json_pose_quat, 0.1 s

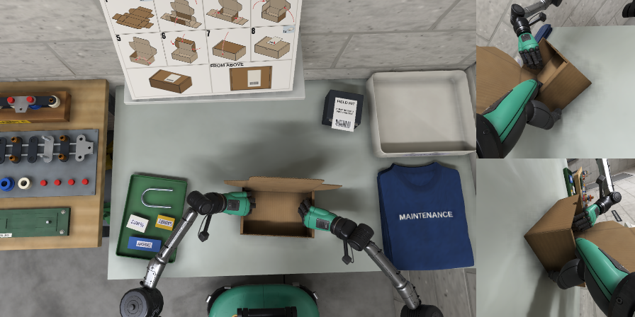R 570 -130 20, 55 5 -83, 0 100 6, 3, tips 14 33 124, 17 51 124, 5 51 125, -12 52 121, -27 53 108. L 584 99 17, 14 -13 -98, 16 98 -10, 4, tips 15 -41 121, 21 -60 124, 4 -60 123, -12 -62 120, -28 -61 109. Base. Camera 510 113 1211, 20 -1 -98, -3 -100 0
{"right": {"position": [0.570, -0.130, 0.020], "rotation": [0.289, 0.008, 0.957, 0.027], "gripper": 0.003, "thumb": [0.014, 0.033, 0.124], "index": [0.017, 0.051, 0.124], "middle": [0.005, 0.051, 0.125], "ring": [-0.012, 0.052, 0.121], "little": [-0.027, 0.053, 0.108]}, "left": {"position": [0.584, 0.099, 0.017], "rotation": [0.078, 0.078, 0.992, -0.058], "gripper": 0.004, "thumb": [0.015, -0.041, 0.121], "index": [0.021, -0.060, 0.124], "middle": [0.004, -0.060, 0.123], "ring": [-0.012, -0.062, 0.120], "little": [-0.028, -0.061, 0.109]}, "base": [0.000, 0.000, 0.000]}

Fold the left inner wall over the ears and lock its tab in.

{"right": {"position": [0.571, -0.128, 0.008], "rotation": [0.293, 0.006, 0.956, 0.029], "gripper": 0.000, "thumb": [0.015, 0.041, 0.121], "index": [0.018, 0.047, 0.122], "middle": [0.005, 0.049, 0.124], "ring": [-0.012, 0.051, 0.121], "little": [-0.027, 0.052, 0.108]}, "left": {"position": [0.586, 0.097, 0.015], "rotation": [0.110, 0.078, 0.990, -0.048], "gripper": 0.000, "thumb": [0.019, -0.059, 0.113], "index": [0.021, -0.046, 0.119], "middle": [0.004, -0.055, 0.122], "little": [-0.028, -0.060, 0.109]}}
